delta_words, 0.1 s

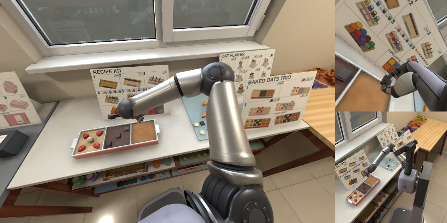R -143 470 361, 1 100 0, 8 0 100, 11, tips 13 23 104, 13 56 105, 5 37 54, -8 35 49. Base. Head -26 49. Camera 568, 0 76 65, 100 0 0

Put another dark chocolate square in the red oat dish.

R left 65 near 21 ccw 6 tipleft 1 close 11t500509498i501492498m500500500r500500500
